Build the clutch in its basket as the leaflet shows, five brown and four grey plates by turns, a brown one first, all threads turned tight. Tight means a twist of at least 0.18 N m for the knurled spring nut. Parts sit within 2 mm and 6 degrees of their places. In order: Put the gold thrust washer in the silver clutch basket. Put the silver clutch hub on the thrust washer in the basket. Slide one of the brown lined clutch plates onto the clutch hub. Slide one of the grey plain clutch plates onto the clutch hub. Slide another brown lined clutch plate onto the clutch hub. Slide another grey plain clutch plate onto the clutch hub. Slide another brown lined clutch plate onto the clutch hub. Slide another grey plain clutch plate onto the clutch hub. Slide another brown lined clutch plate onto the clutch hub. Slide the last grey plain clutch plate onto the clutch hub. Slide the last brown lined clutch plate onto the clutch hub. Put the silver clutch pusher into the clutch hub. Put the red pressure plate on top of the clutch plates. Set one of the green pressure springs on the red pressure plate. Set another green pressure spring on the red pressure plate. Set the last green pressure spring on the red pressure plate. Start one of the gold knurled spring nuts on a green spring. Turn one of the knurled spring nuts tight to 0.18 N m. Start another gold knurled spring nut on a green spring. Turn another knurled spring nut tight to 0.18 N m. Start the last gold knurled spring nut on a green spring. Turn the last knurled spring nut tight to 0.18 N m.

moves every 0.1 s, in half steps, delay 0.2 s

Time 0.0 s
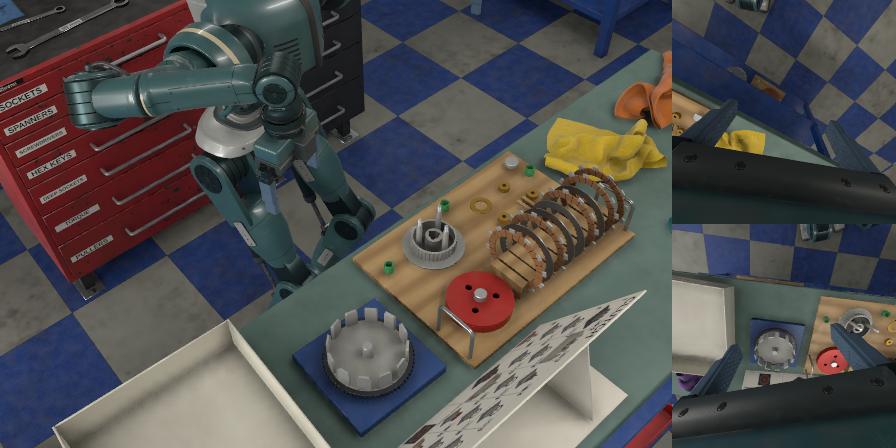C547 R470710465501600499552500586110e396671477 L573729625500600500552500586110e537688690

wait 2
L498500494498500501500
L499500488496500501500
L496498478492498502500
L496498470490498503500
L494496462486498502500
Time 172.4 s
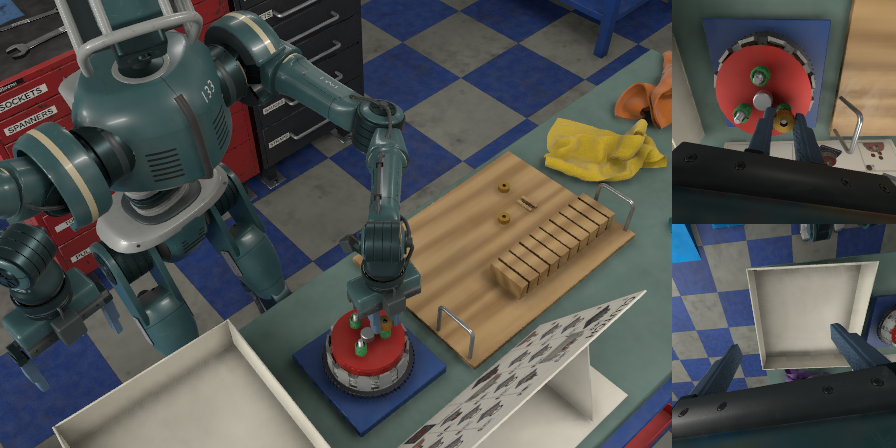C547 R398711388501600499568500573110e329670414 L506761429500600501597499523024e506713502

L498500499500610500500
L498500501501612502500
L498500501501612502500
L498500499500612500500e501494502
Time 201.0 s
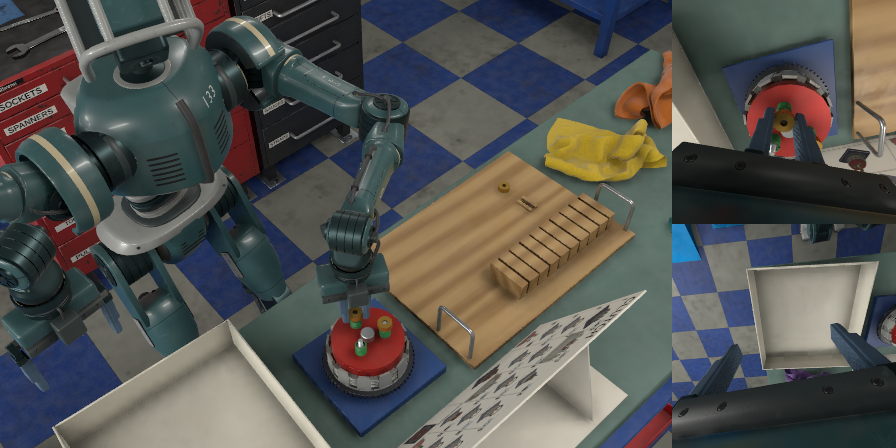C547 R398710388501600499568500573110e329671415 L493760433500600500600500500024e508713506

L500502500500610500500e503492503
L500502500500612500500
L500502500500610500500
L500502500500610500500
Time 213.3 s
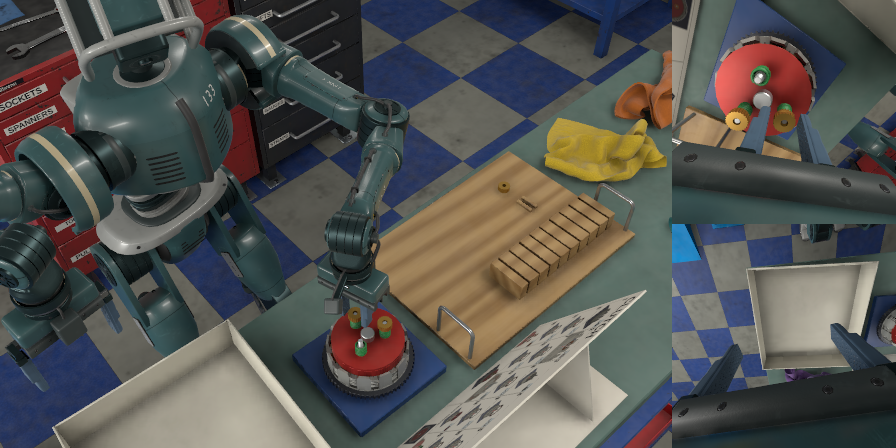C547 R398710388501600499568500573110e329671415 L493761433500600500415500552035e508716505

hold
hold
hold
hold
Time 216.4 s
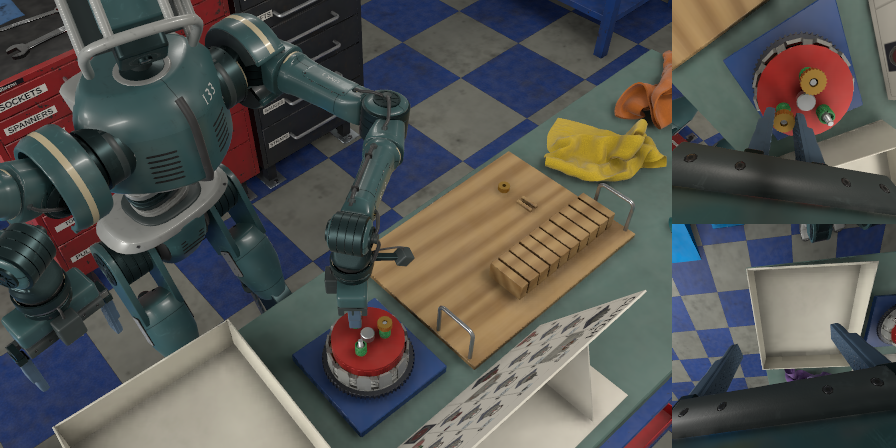C547 R398710388501600499568500573110e329671415 L493761433500600500475500403024e509712506

L500500500500610500500
L500500500500610500500e502492499
L500500500500612500500
L500500500500604500511
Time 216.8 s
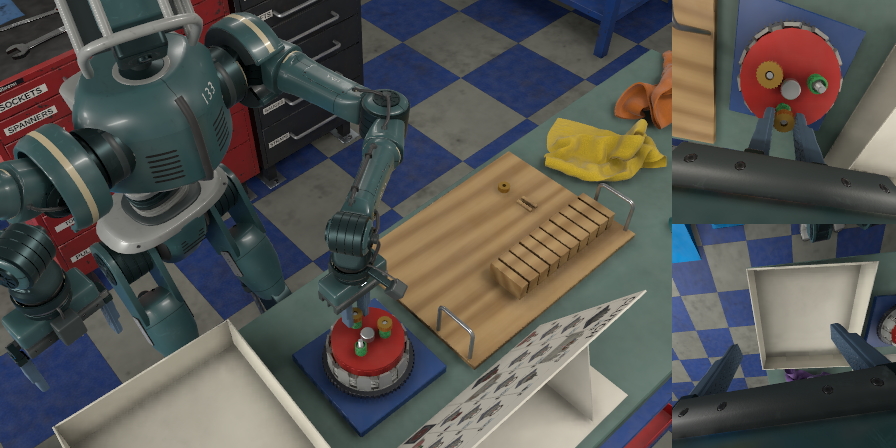C547 R398711388501600499568500573110e329671415 L493761433500600500413500452024e509710506

L500500500500566500500
hold
L500500500500504500500
L500500500500492500500
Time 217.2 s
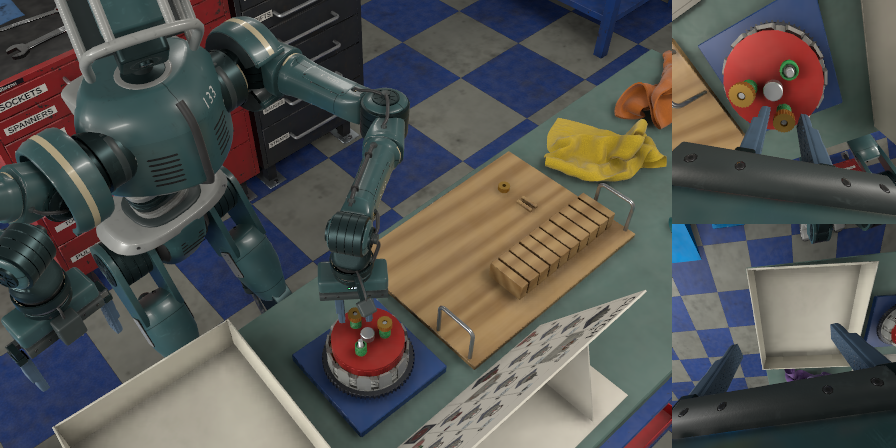C547 R398710388501600499568500573110e330671415 L493761433500600500400500500035e509711506

L500500500500454500500
L500500500500414500500e501498502
L500500500500394500500
L500502500500390500500
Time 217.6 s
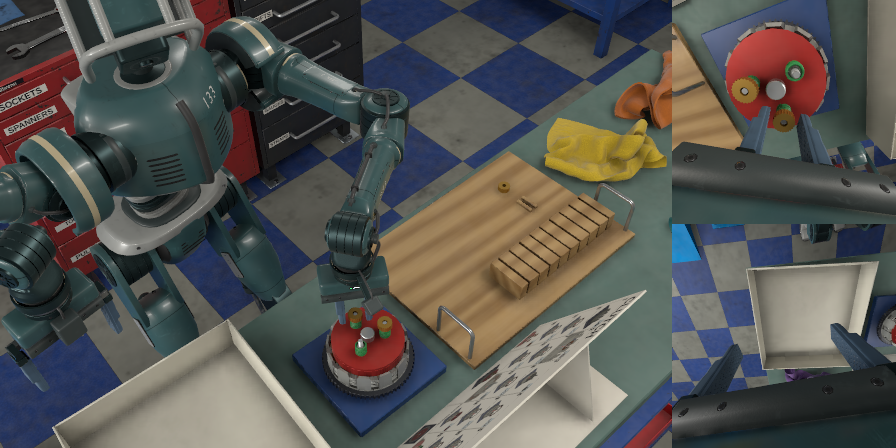C547 R398710388501600499568500573110e329671415 L493761433500600500405500468035e509711506

L500502500500388500500
L500500500500388500500e499498498
L500498500500388500500
L500498500500390500500
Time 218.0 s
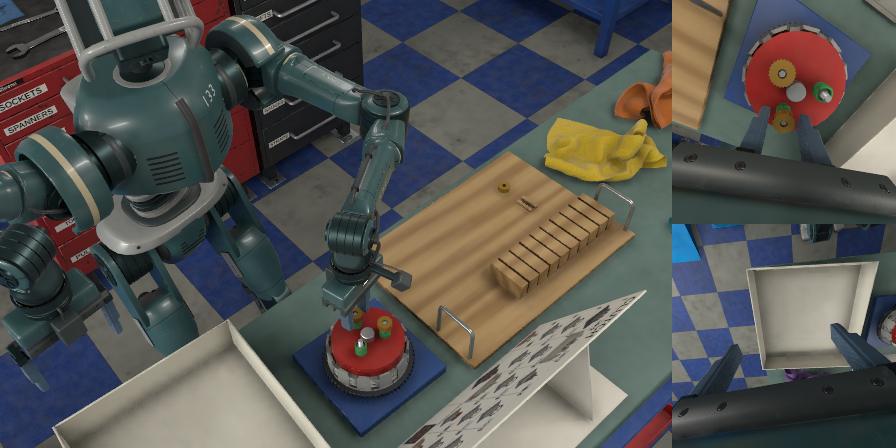C547 R398710388501600499568500573110e329671415 L493761433500600500458500409035e509711506

L500502500500390500500
L500500500500388500500e500502500
L500500500500388500500
L500500500500390500500
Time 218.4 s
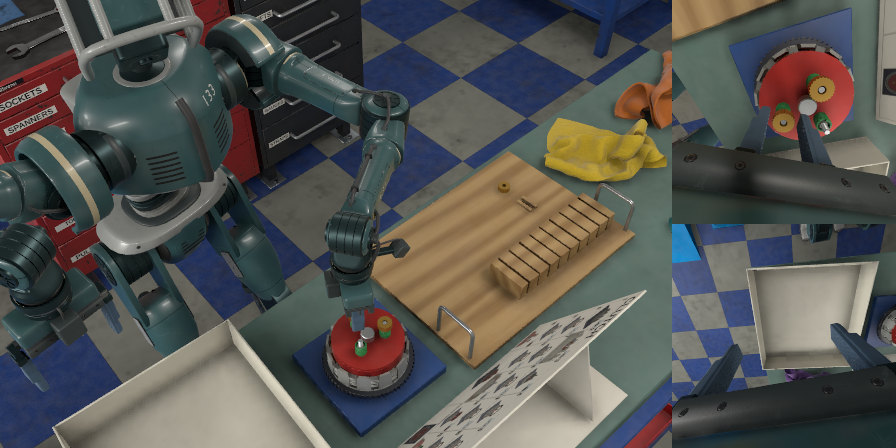C547 R398711388501600499568500573110e329671415 L493761433500600500538500408035e509712506

L500500500501390502500e499500498
L500500500501390502500
L500500500500388500500
L500500500500388500500
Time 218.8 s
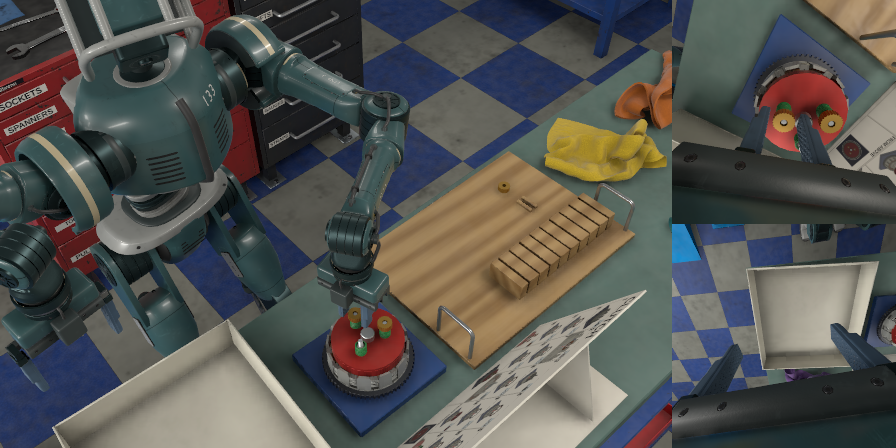C547 R398710388501600499568500573110e329671415 L493761433500600500593500464035e509712506

L500500500500388500500
L500500500500388500500e499500498
L500500500500390500500
L500500500500390500500
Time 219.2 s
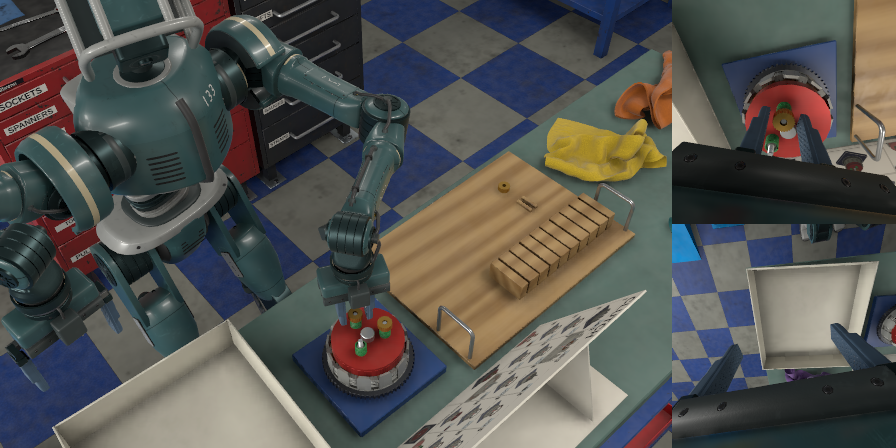C547 R398710388501600499568500573110e329671415 L493761433500600500590500544035e508714506

L500500500500388500500
L500500500500388500500e500500500
L500500500501390502500
L500500500501390502500
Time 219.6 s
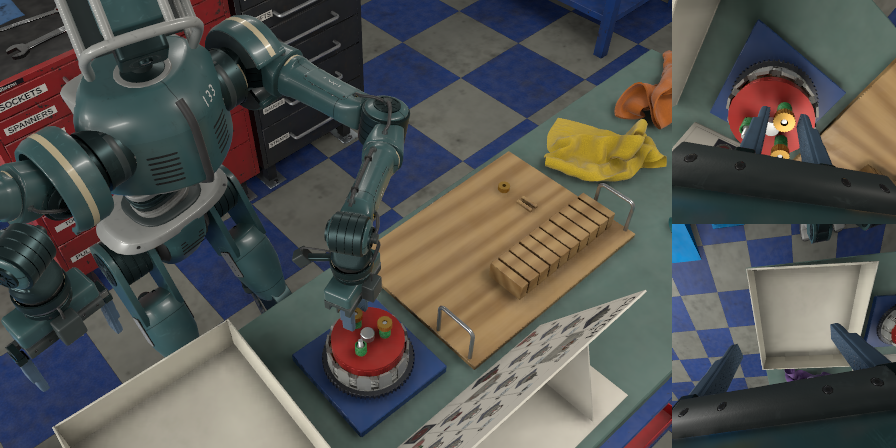C547 R398710388501600499568500573110e329671415 L493761433500600500529500596035e508714505

L500500500500388500500
L500500500500388500500
L500500500500390500500e501502502
L500500500500396500500
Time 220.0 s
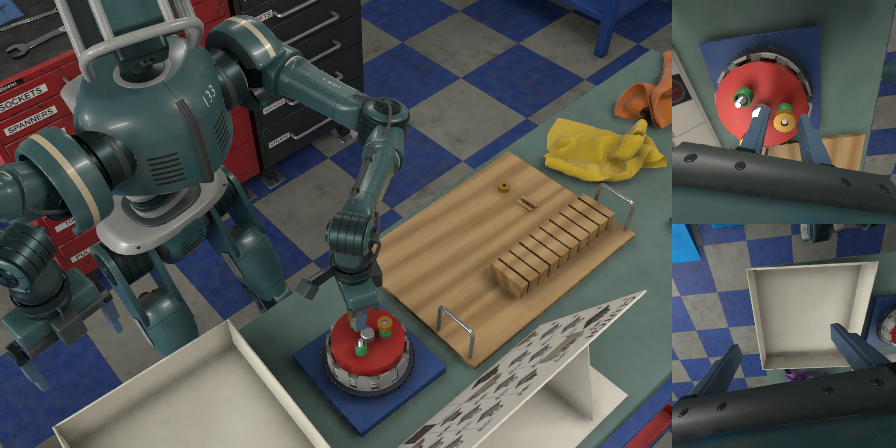C547 R398710388501600499568500573110e329671415 L493761433500600500450500587035e508716505

L500500500500434500500
L498500501500476500500
L500500500
L500500500500500500484
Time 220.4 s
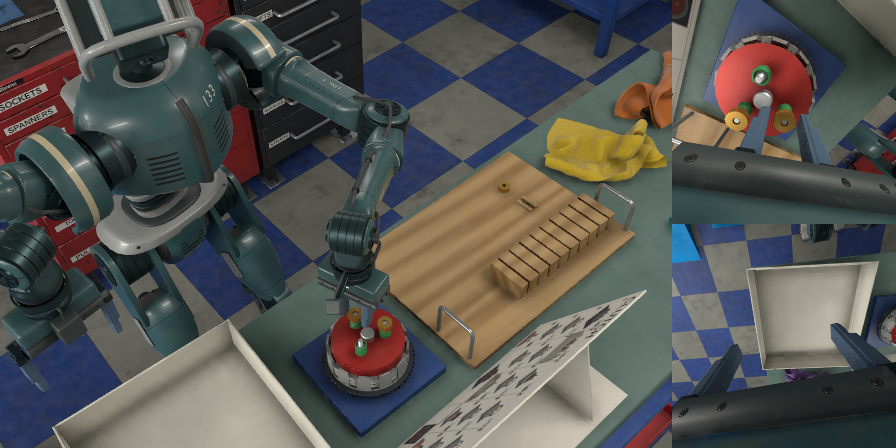C547 R398710388501600499568500573110e329671415 L493761433500600500415500552035e508716505

hold
hold
hold
hold
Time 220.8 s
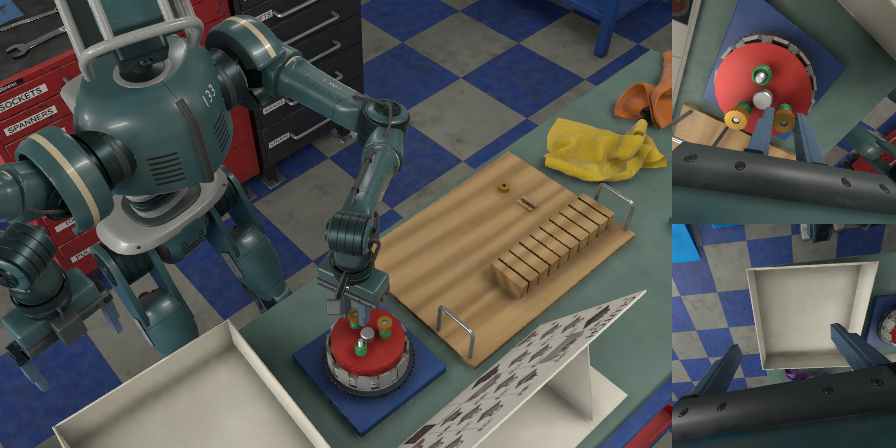C547 R398710388501600499568500573110e329671415 L493761433500600500415500552025e508716505

L500500500500500500493
L500500500500500500504
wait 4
L500500500500544500500
L500500500500588500500
L500500500500606500500
L500500500500606500500e502486501
L500500500500606500500
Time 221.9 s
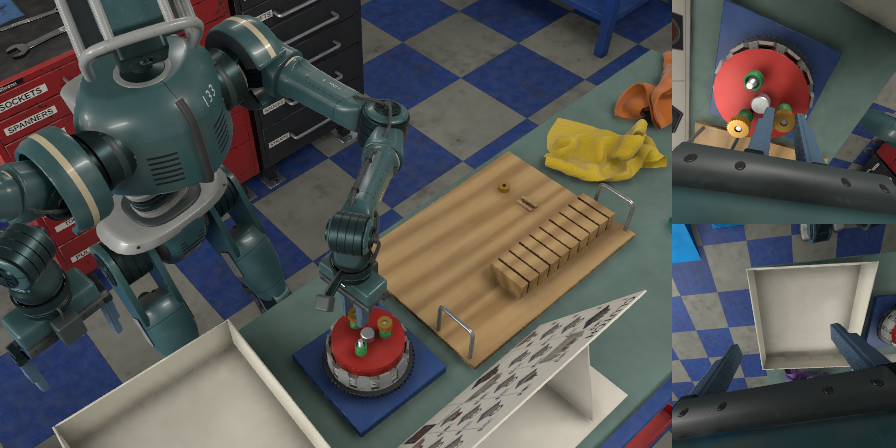C547 R398710388501600499568500573110e329671415 L493761433500600500443500582025e508716505

L500500500500606500500
L500500500500606500500
L500500500500606500500
L500500500500606500500e500494500
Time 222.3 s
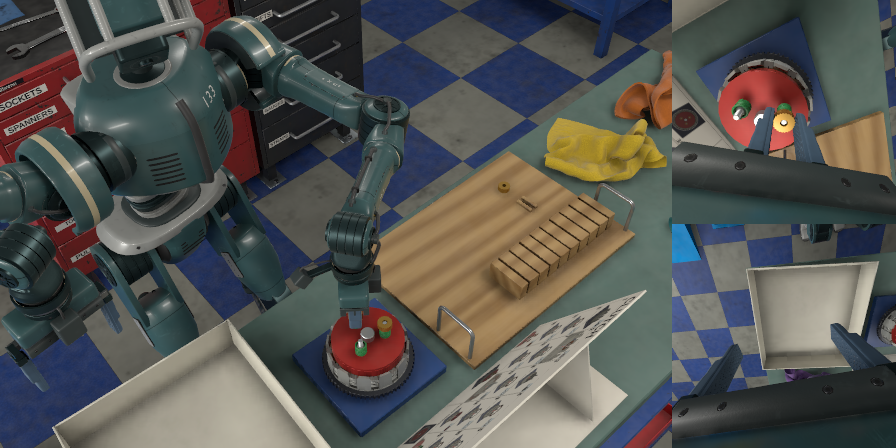C547 R398710388501600499568500573110e329671415 L493761433500600500526500596025e508715505

L500500500500606500500
L500500500498606501500
L500500500498606501500e502492499
L500500500500606500500
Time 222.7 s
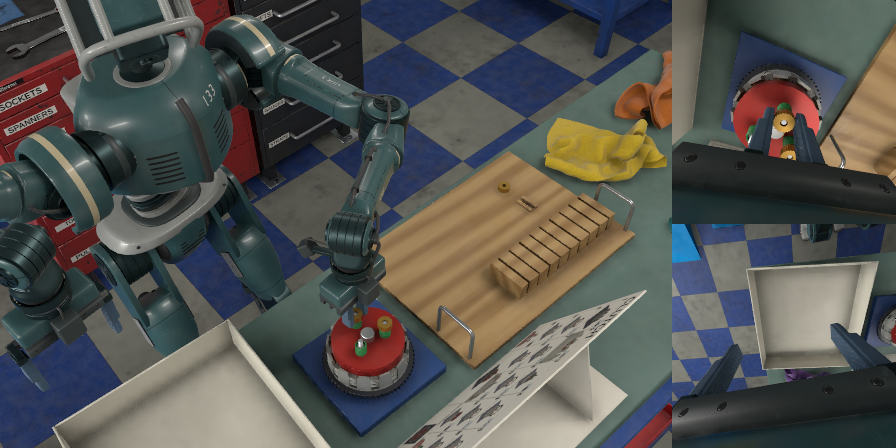C547 R398710388501600499568500573110e329671415 L493761433500600501582500558025e508714506

L500500500500608500500
L500500500500606500500
L500500500500606500500e499496498
L500500500500606500500
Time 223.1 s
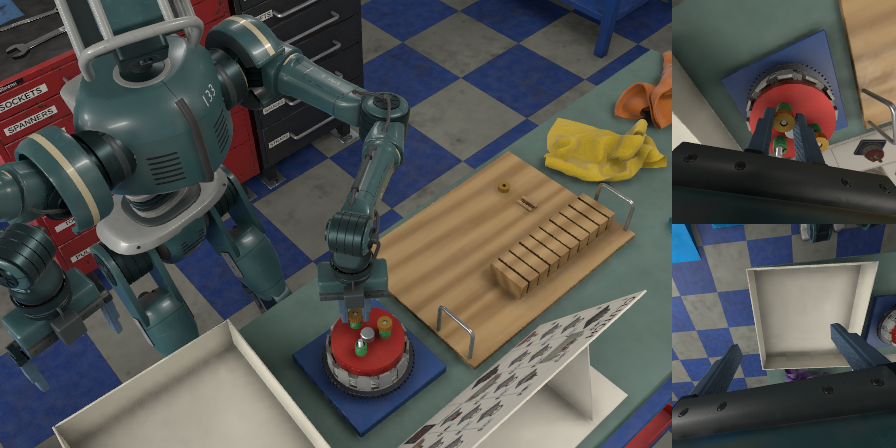C547 R398710388501600499568500573110e329671415 L493761433500600500599500483025e509713506

L500500500500608500500
L500500500500608500500e499494498
L500500500500608500500
L500500500500608500500
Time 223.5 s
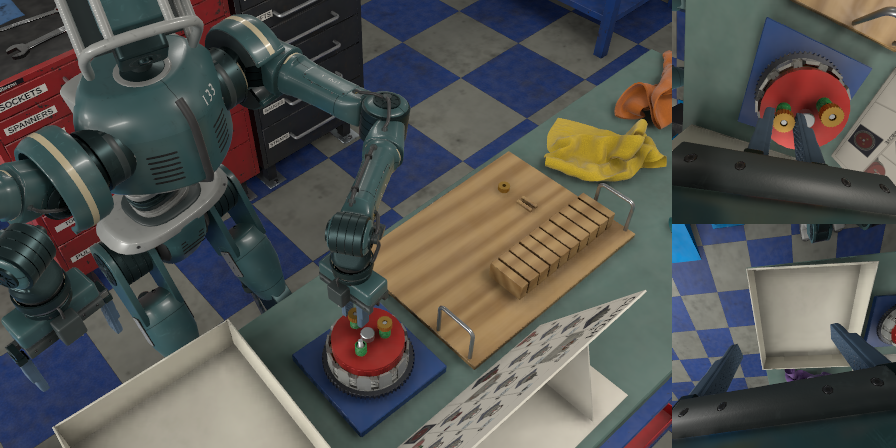C547 R398710388501600499568500573110e329671415 L493761433500600500558500419025e509712506

L500500500500608500500
L500500500500606500500e502490499
L500500500500608500500
L500500500500608500500
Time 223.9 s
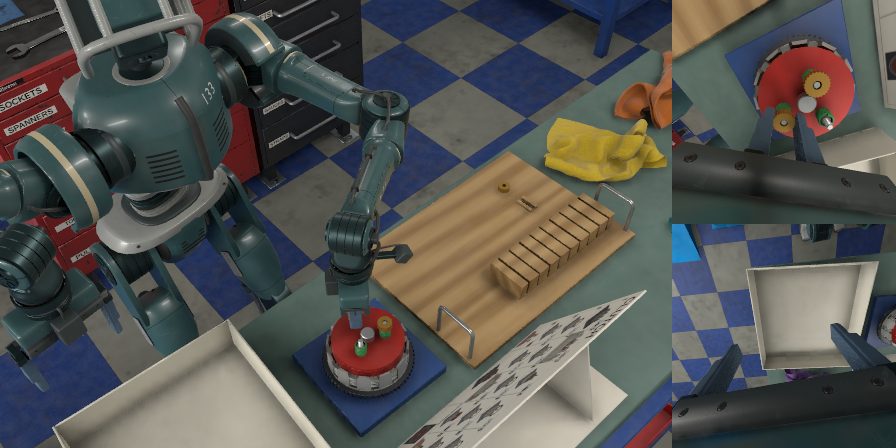C547 R398711388501600499568500573110e329671415 L493761433500600500475500403024e509711506

L500498500500608500500
L500498500500608500500
L500500500500602500500e501494502
L500500500500564500500
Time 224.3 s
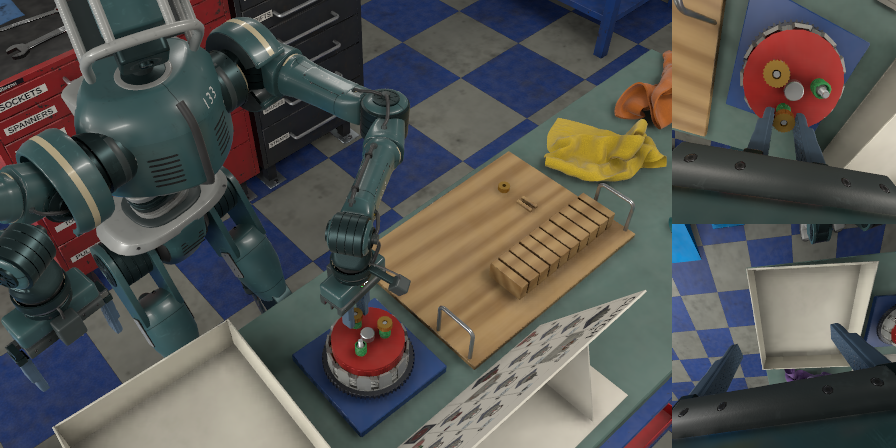C547 R398710388501600499568500573110e330672415 L493761433500600500414500449025e509711506

L500500500500526500500
hold
L500500500
L500500500500500500510
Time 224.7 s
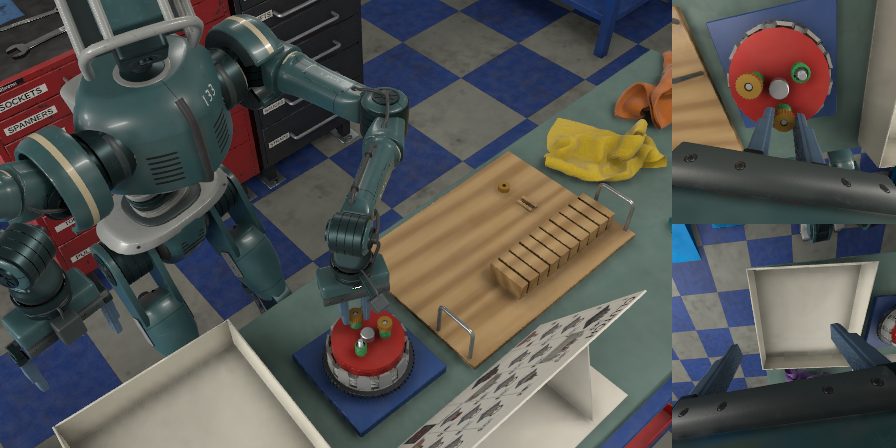C547 R398711388501600499568500573110e329671415 L493761433500600500403500476025e509710506

hold
hold
hold
hold
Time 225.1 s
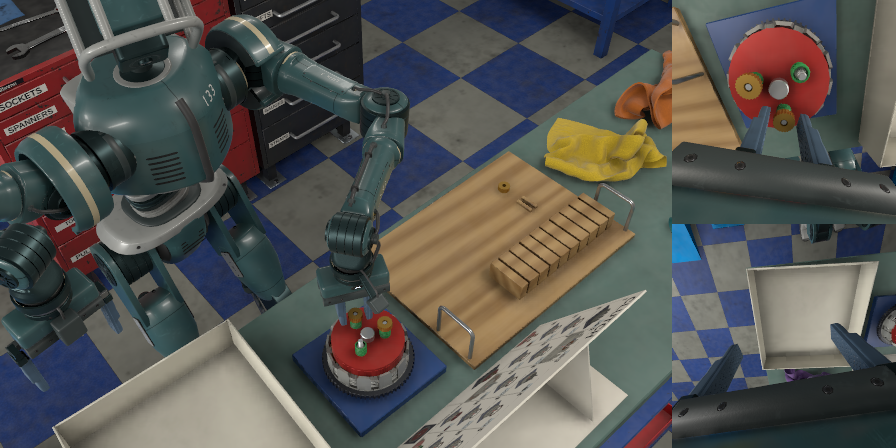C547 R398710388501600499568500573110e329671415 L493761433500600500403500476035e509710506

hold
L500500500500500500484
hold
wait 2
L500500500500516500500
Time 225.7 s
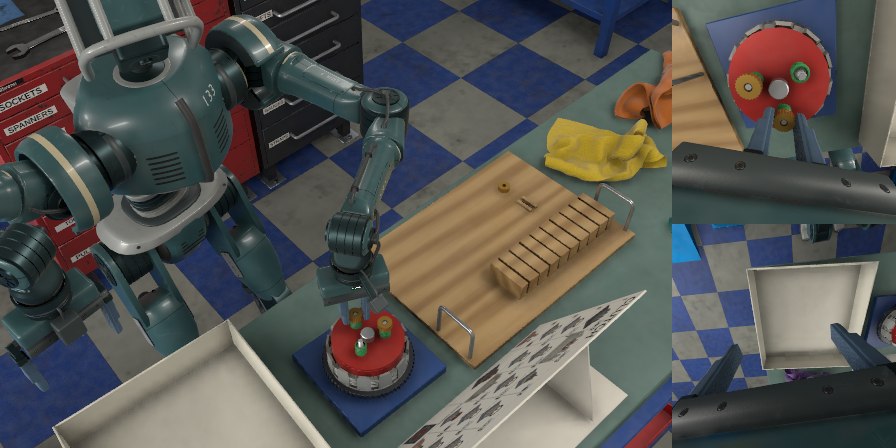C547 R398710388501600499568500573110e329671415 L493761433500600500403500476025e509710506

L500500500500544500493
L500500500500548500504
L500500500500528500500
hold
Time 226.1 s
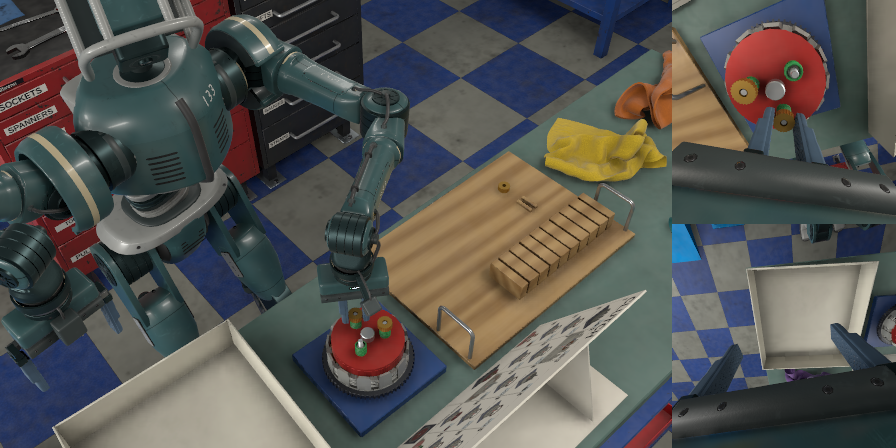C547 R398710388501600499568500573110e329671415 L493761433500600500400500498025e509710506

hold
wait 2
L500500500500500500511
hold
hold
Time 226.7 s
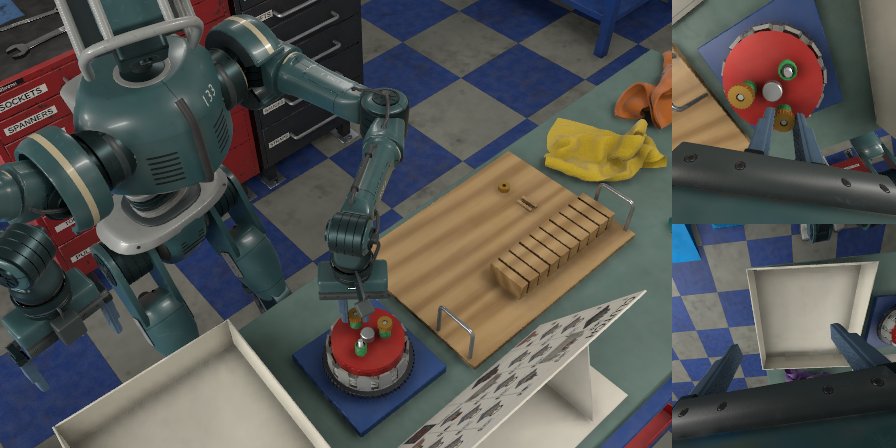C547 R398710388501600499568500573110e329671415 L493761433500600500400500501025e509711506

hold
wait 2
L500500500500456500500
L500500500500412500500e499500498
L500500500500394500500
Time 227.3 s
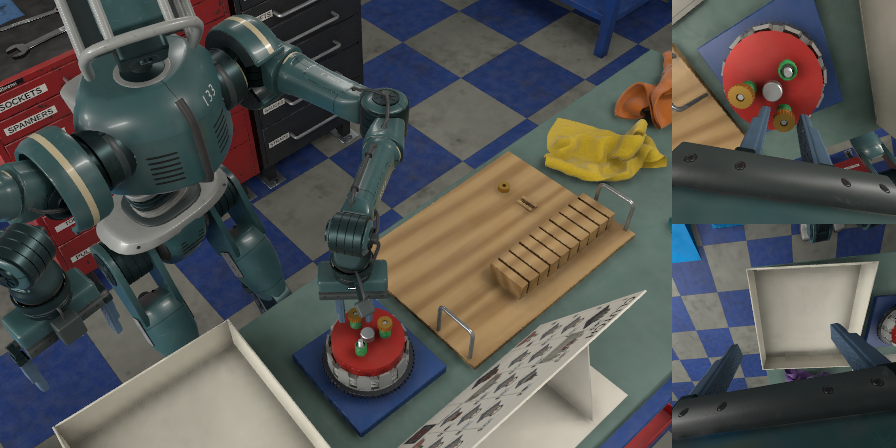C547 R398710388501600499568500573110e329671415 L493761433500600500400500498035e509711506

L500500500500392500500
L500500500500390500500e499500498
L500500500500390500500
L500500500500392500500
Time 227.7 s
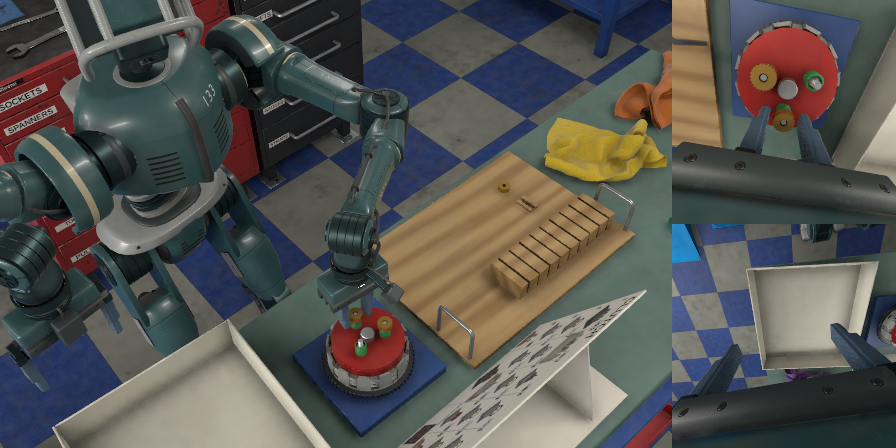C547 R398710388501600499568500573110e329671415 L493761433500600500430500428035e509711506

L500500500500392500500
L500500500500392500500e499500498
L500500500500392500500
L500500500500390500500
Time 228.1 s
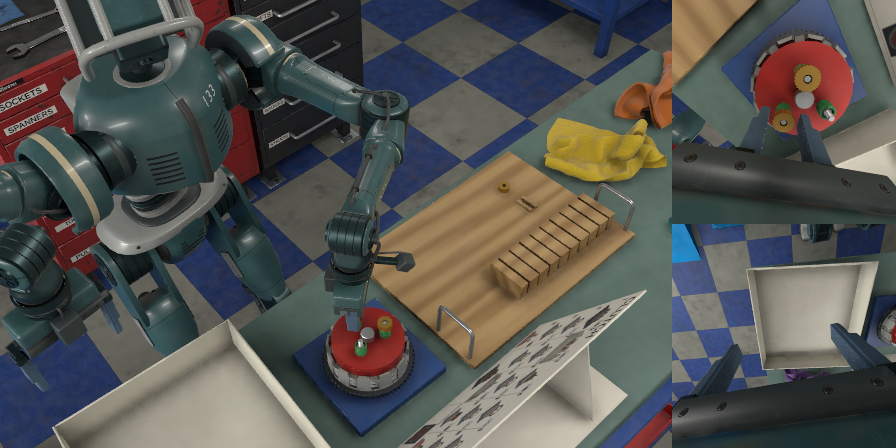C547 R398710388501600499568500573110e329671415 L493761433500600500503500400035e509712506

L500500500500390500500e499498498
L500500500500392500500
L500500500500392500500
L500500500500392500500
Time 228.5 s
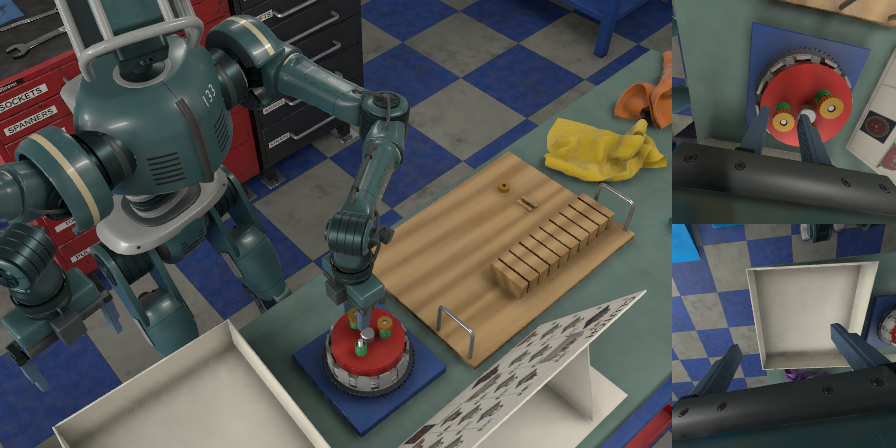C547 R398710388501600499568500573110e329671415 L493761433500600500574500433035e509712506

L500500500500398500500
L500500500501434502500
hold
L500500500500496500500
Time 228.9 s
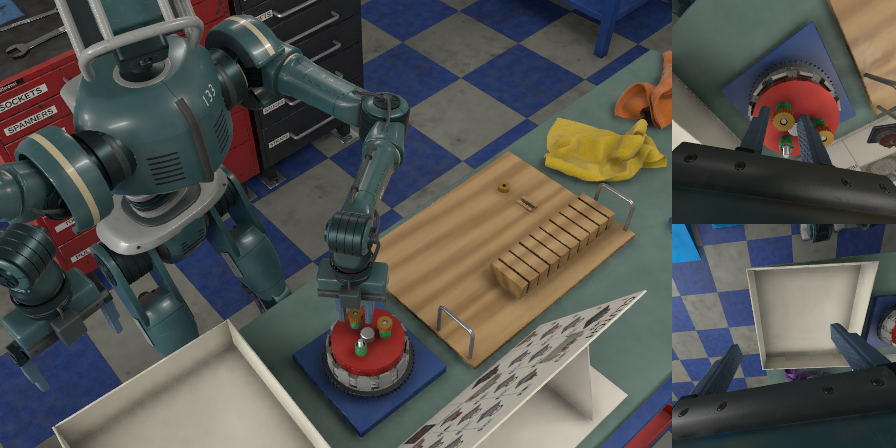C547 R398710388501600499568500573110e329671415 L493761433500600500600500500035e508713506

L500500500500500500484
hold
L500500500
hold
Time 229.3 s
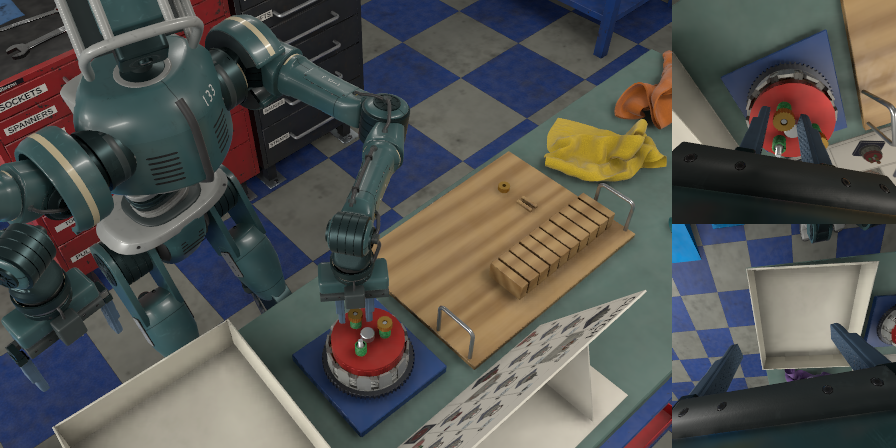C547 R398710388501600499568500573110e329671415 L493761433500600500600500505027e508713506

L500500500500508500500
L500500500500542500494e499494498
L500500500500580500500
L500500500500600500500
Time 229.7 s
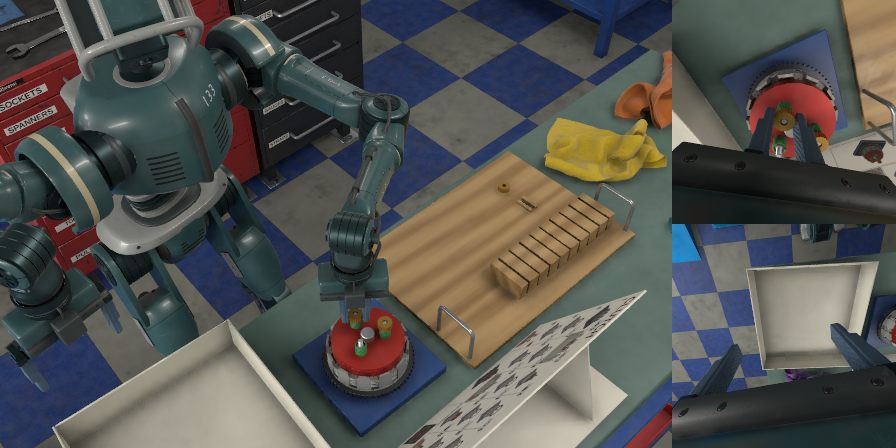C547 R398710388501600499568500573110e329671415 L493761433500600500600500500025e508713506

L501500502500604500500e503490503
L500500500500604500500
L500500500500604500500
L499500498498604501500
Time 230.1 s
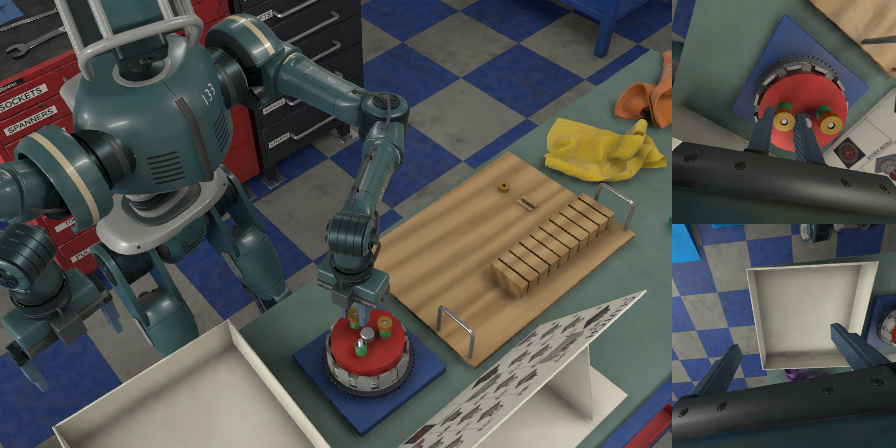C547 R398711388501600499568500573110e330672415 L493761433500600501576500435025e509712506

L500500500498602501500
L502500499500602500500e501492502
L500500500500604500500
L500500500500604500500
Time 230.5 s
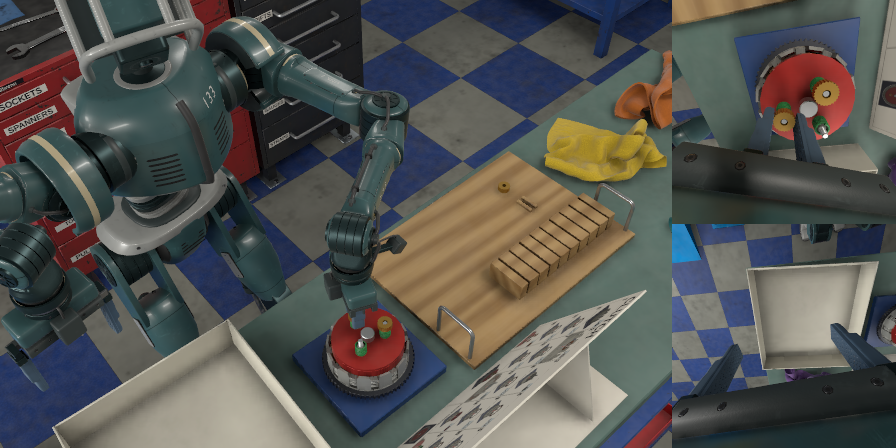C547 R398710388501600499568500573110e329671415 L493761433500600500511500401025e509711506

L500500500500604500500
L500500500500604500500
L500500500498604501500e502492501
L500500500498604501500
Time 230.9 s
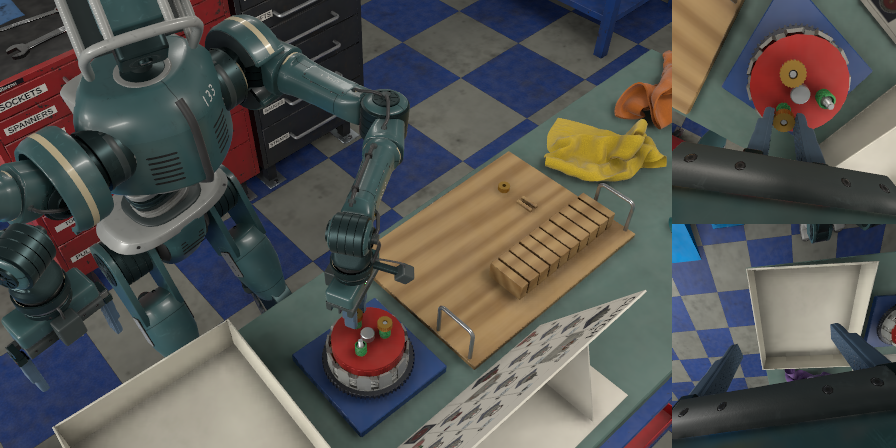C547 R398711388501600499568500573110e329671415 L493761433500600501441501420025e509711506

L500500500500596500500
L500500500500562500500
hold
hold
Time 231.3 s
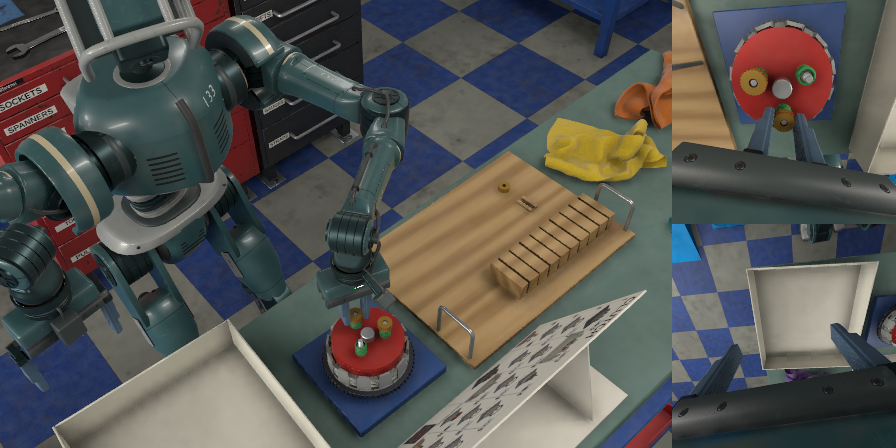C547 R398710388501600499568500573110e329671415 L493761433500600500403500476025e509711506

hold
L500500500500502500510
hold
L500500500500500500500
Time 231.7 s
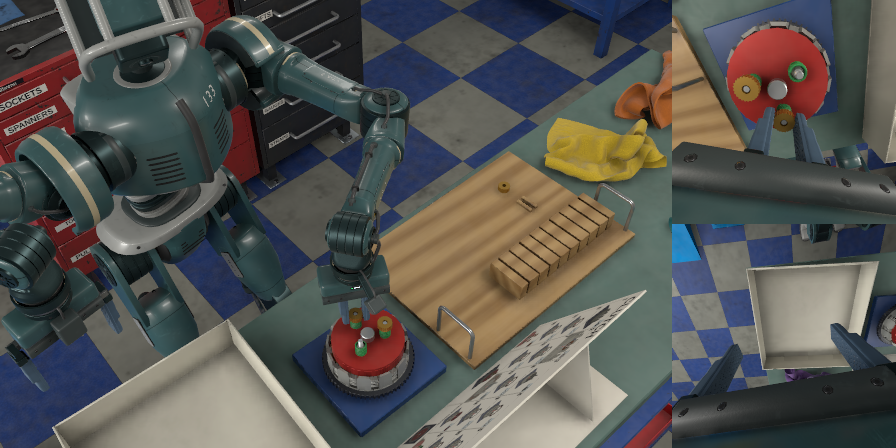C547 R398710388501600499568500573110e329671415 L493761433500600500402500482033e509711506

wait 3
L500500500500498500500
L500500500500496500484
hold
hold
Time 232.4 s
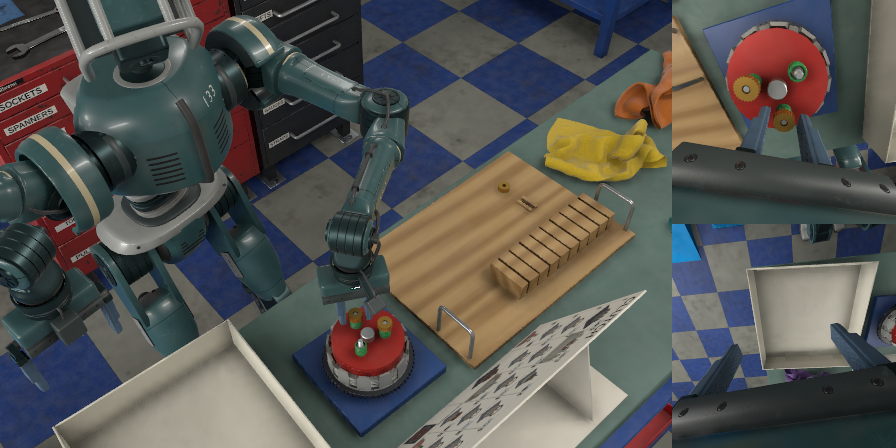C547 R398710388501600499568500573110e329671415 L493761433500600500402500480031e509711506

hold
L500500500500504500500
L500500500500528500493
L500500500500550500504
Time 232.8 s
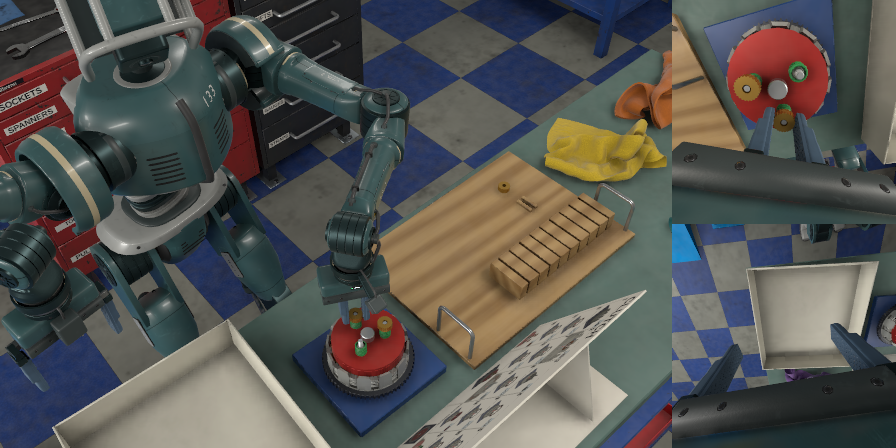C547 R398710388501600499568500573110e329671415 L493761433500600500402500480025e509711506

L500500500500540500500
L500500500500516500500
L500500500500504500500
hold
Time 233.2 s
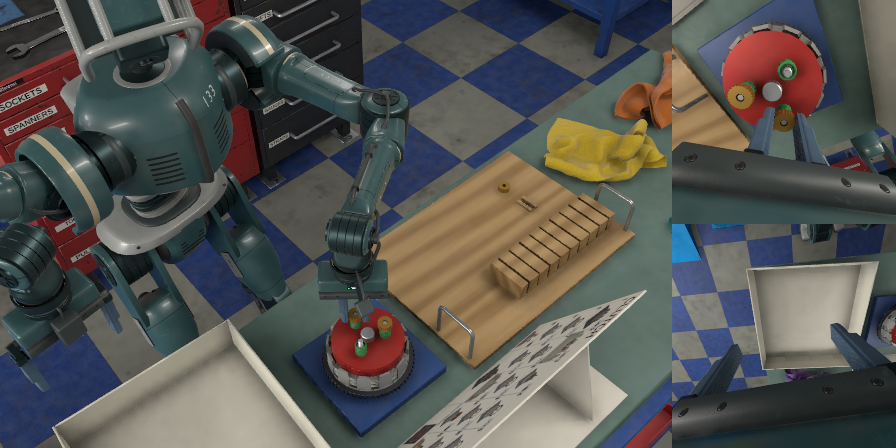C547 R398710388501600499568500573110e329671415 L493761433500600500400500505024e509711506

hold
hold
L500500500500502500511
hold
hold
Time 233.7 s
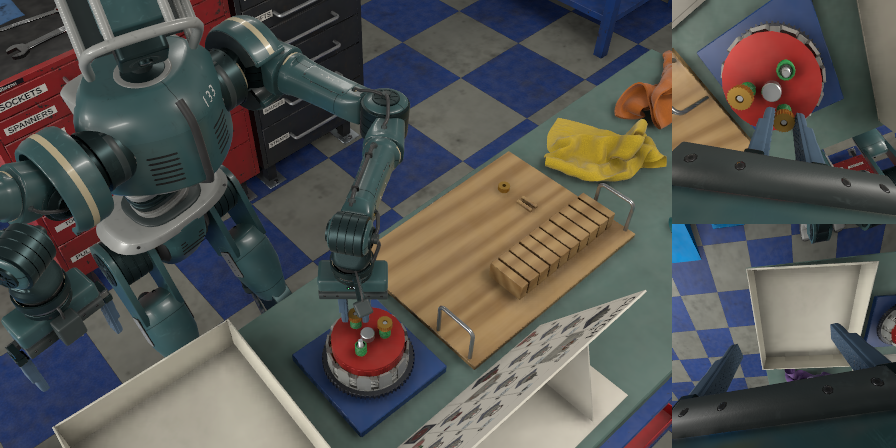C547 R398710388501600499568500573110e329671415 L493761433500600500400500505029e509711506

hold
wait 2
L500468500
L504438505500498500506e501460504
Re499500498 L524444529500488500500e519466526
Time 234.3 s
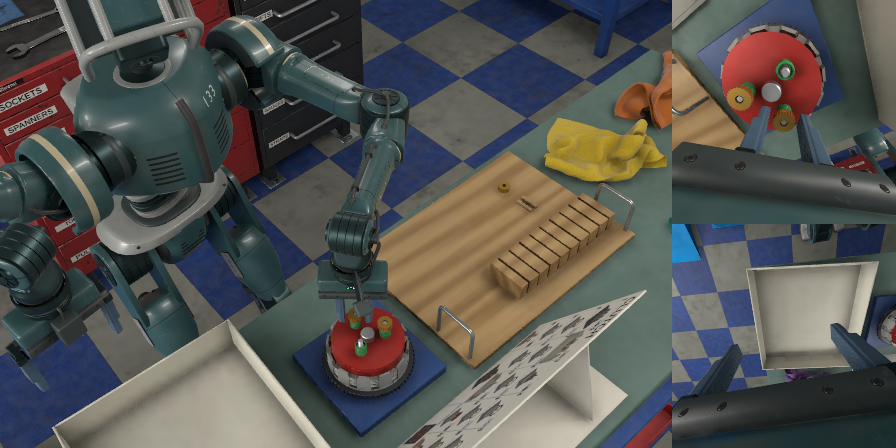C547 R398710388501600499568500573110e329671415 L493759433500600500400500506035e509710506

L546470556500476500500
L561498572500468500500
L565518578500468500500
L565522580501466502500
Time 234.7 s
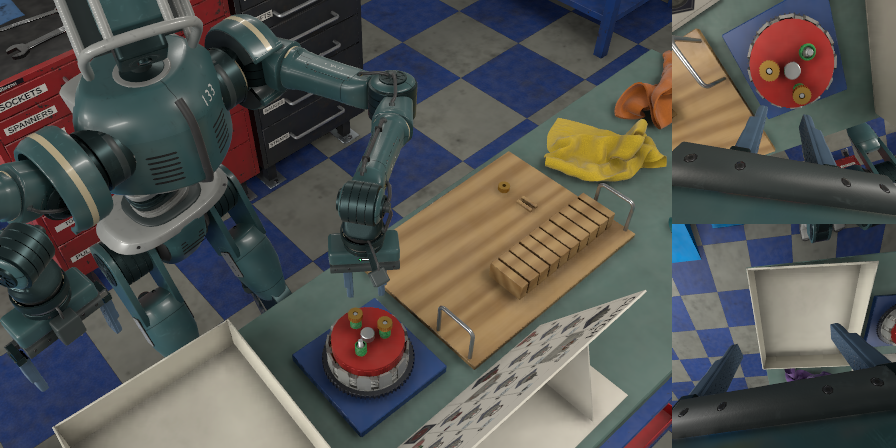C547 R398710388501600499568500573110e329671415 L501751443500600500400500491041e515706516

L565522580501466502500
L567524579502466499500e527508584
L567522579502466499500e520502582
L565522580502466499500
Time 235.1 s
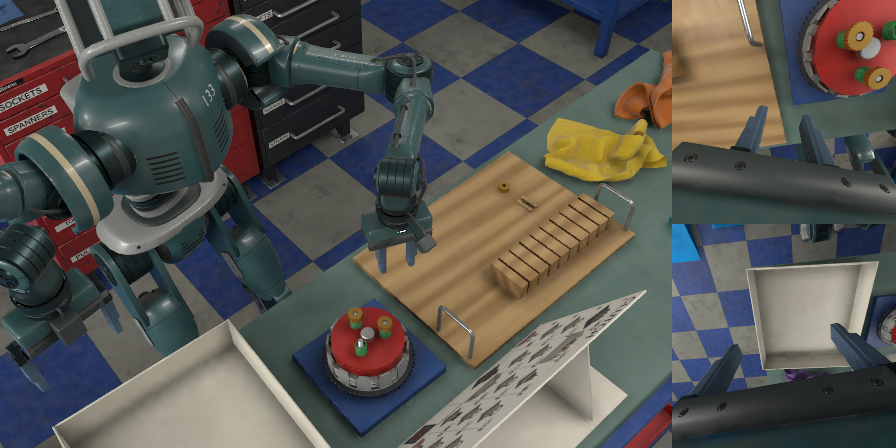C547 R398710388501600499568500573110e329671415 L516756460500600500406500466041e523709534

L565522580500468500500
L567522579500468500500
L567522579500466500500
L565522580502466499500
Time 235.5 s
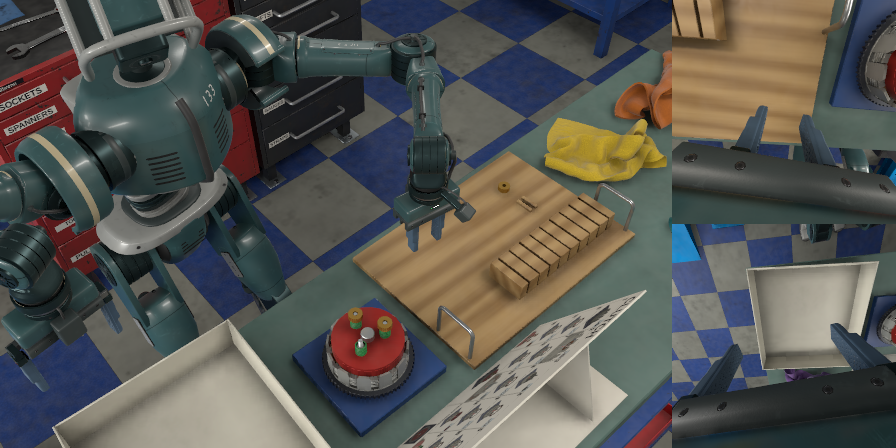C547 R398710388501600499568500573110e329671415 L530761478500600500417500444041e525711552

L565522580502466499500
L565522580500466500500
L565522580500468500500e491498556
L567522579500468500500
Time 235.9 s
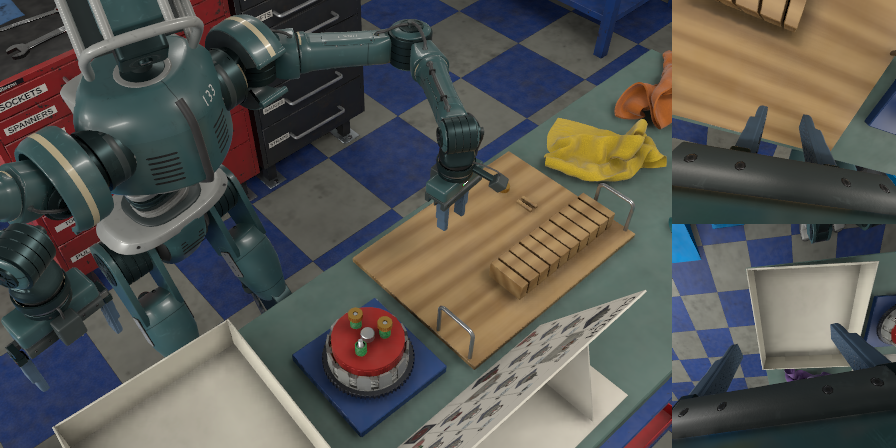C547 R398710388501600499568500573110e329671415 L544766495500600501434500425041e524713566

L567522579500466500500
L565522580500466500500
L565522580499466498500
L565522580501466498500
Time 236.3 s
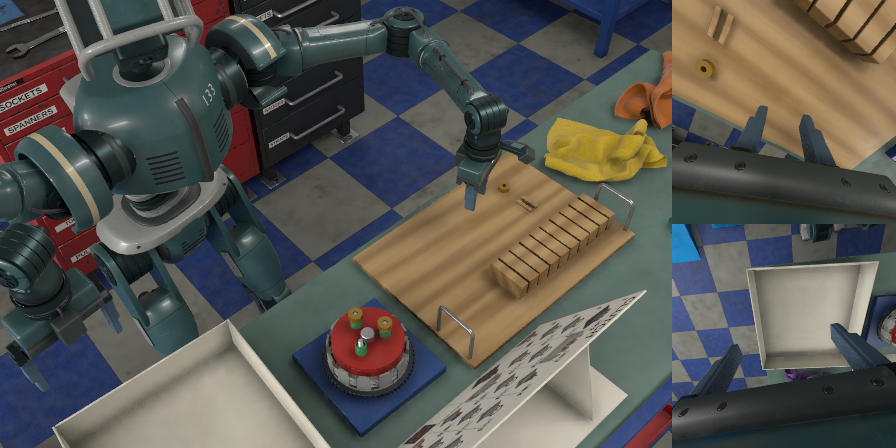C547 R398710388501600499568500573110e329671415 L559771514500600500457500410041e521714577

L565522578502468499500
L558518567500472500500
L546516556500476500500
L527508532
